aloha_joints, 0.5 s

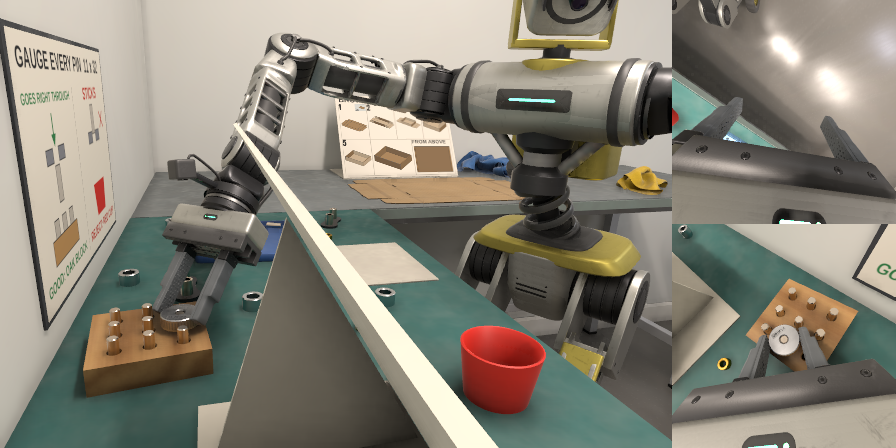R joints 103 29 -128 81 -112 24 53, 649 -138 850, 65 26 -71, 37 -93 0, 42. L joints 38 106 -31 112 105 -92 13, 303 463 960, 0 0 -100, 0 100 0, 110. Torso joints 331. Base. Camera 882 324 1096, -69 -67 -28, -70 71 3
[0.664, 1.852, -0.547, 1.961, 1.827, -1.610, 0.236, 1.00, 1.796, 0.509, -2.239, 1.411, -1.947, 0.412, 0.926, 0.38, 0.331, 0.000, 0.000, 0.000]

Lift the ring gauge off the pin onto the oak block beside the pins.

[0.665, 1.852, -0.547, 1.962, 1.827, -1.610, 0.236, 1.00, 1.835, 0.553, -2.182, 1.448, -1.866, 0.476, 0.827, 0.01, 0.331, 0.000, 0.000, 0.000]
